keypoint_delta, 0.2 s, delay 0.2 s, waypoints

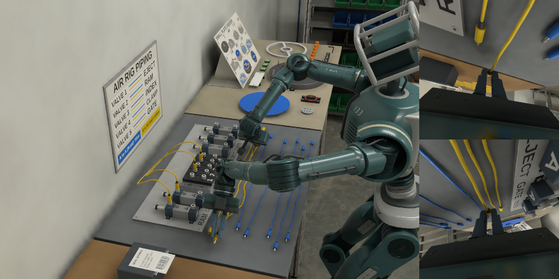R 164 1080 1740, 19 74 64, -93 -8 37, 12. L -4 1081 1202, -19 75 -64, 97 6 -22, 12. Base. Camera 1129, -1 52 85, 100 2 0

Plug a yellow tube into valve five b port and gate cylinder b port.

R493457507479520477501520472 L490461499493519528515518519 B499500500
